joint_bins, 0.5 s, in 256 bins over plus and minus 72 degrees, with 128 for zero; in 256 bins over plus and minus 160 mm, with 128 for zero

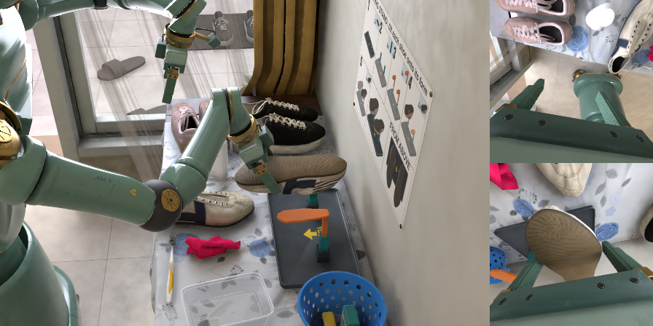R joints 74 0 -57 72 49 -108 -83, 695 -19 145, 47 -10 -88, 20 98 -1, 110. L joints 97 46 -73 108 145 -139 103, 510 231 254, -26 5 -96, -20 -98 0, 97. Torso joints 88. Base. Camera 354 -1014 1028, 21 75 -63, 96 -27 0

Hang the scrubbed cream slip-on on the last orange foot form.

122 128 141 155 145 92 146 255 127 127 129 128 126 129 128 226 128 128 128 128
